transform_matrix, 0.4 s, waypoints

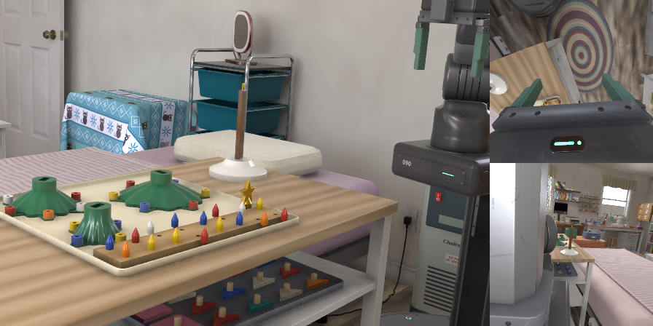R 528 282 1084, 0 0 -100, 0 100 0, 110. Base. Camera 1513 1018 1158, -59 -78 -22, -81 59 6
matrix: -1.000 0.000 -0.002 0.528 0.000 1.000 -0.001 0.282 0.002 -0.001 -1.000 1.084; gripper: 0.110
base: 0.000 0.000 0.000

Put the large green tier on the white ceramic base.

matrix: -1.000 0.000 -0.001 0.527 0.000 1.000 -0.001 0.280 0.001 -0.001 -1.000 1.086
base: 0.017 0.114 -0.214
